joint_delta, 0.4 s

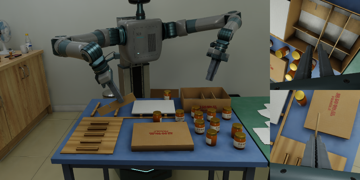R joints 94 59 -92 77 -65 84 -52, 652 -411 194, 0 42 -91, 93 -33 -15, 2. L joints 104 47 -109 107 -70 62 -127, 586 172 175, -1 -37 -93, 1 93 -37, 14. Torso joints 679. Base. Camera 1588 -747 603, -86 38 -35, 42 91 -5

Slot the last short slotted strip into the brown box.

R421522562625640370476498 L472541521510583420596503 B500500500
